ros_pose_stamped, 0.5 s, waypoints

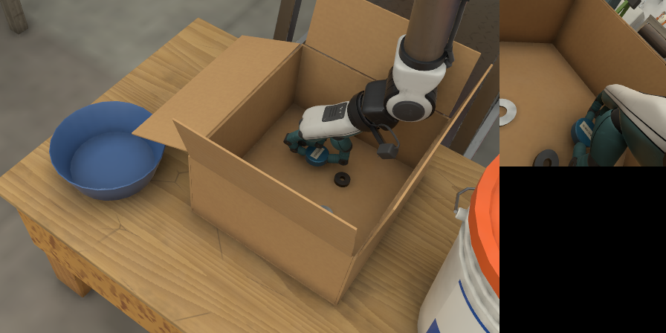R 650 50 381, -8 -3 -100, 34 -94 0, 21, tips 17 21 106, 17 71 108, 6 44 68, -10 40 60. Camera 1256 289 1197, -51 -32 -80, -58 81 5
pose: {position: {x: 0.6498, y: 0.0495, z: 0.3813}, orientation: {x: 0.984, y: 0.174, z: -0.042, w: 0.007}}
gripper: {position: 0.0209}
thumb: {thumb_x: 0.0172, thumb_y: 0.0215, thumb_z: 0.1063}
index: {index_x: 0.0167, index_y: 0.0709, index_z: 0.1078}
middle: {middle_x: 0.0059, middle_y: 0.0438, middle_z: 0.0684}
ring: {ring_x: -0.0097, ring_y: 0.0400, ring_z: 0.0603}

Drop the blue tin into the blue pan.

pose: {position: {x: 0.6525, y: 0.0499, z: 0.4184}, orientation: {x: 0.984, y: 0.174, z: -0.042, w: 0.007}}
gripper: {position: 0.0061}
thumb: {thumb_x: 0.0163, thumb_y: 0.0276, thumb_z: 0.1053}
index: {index_x: 0.0178, index_y: 0.0638, index_z: 0.1054}
middle: {middle_x: 0.0061, middle_y: 0.0439, middle_z: 0.0630}
ring: {ring_x: -0.0098, ring_y: 0.0421, ring_z: 0.0561}
